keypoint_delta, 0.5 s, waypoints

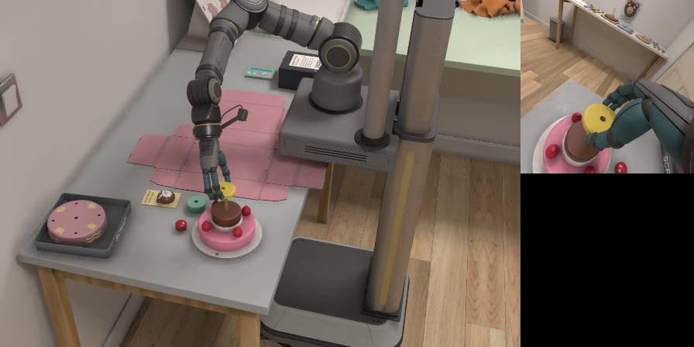R -72 966 1164, 32 94 -9, -27 0 -96, 48, tips 13 9 104, 18 70 105, 3 70 105. Base. Camera 1120, 1 62 78, 100 -1 0

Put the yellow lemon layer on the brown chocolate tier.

R505506503498500489506500515t500503500i499497500m500498500 B500500500
